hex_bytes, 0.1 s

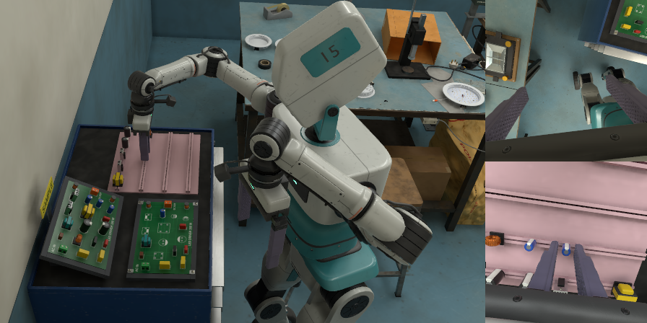R -230 1169 1386, 0 100 0, 2 0 -100, 26. L 89 880 793, 0 100 0, -40 0 92, 128. Base. Camera 1202, 4 65 76, 100 -7 0

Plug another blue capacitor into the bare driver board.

800800800800800800CB4800800800800800800000800800800
